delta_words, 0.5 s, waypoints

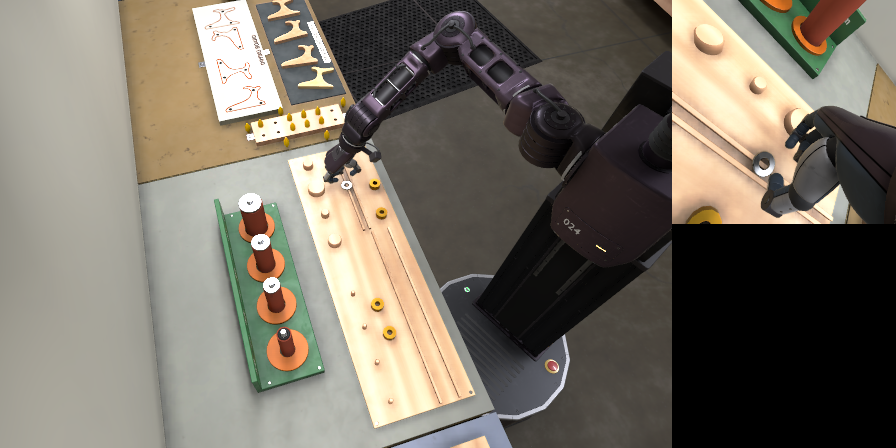R 30 990 751, 26 96 11, -92 28 -26, 20, tips 14 16 91, 14 62 92, 5 37 62, -8 34 55, -18 33 50. Base. Camera 1028, 1 85 52, 100 -1 0

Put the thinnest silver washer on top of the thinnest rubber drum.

R right 3 down 14 away 2 tipnear 6 tipleft 15 open 1t500500500i500500500m500500500r500500500l500500500 B500500500
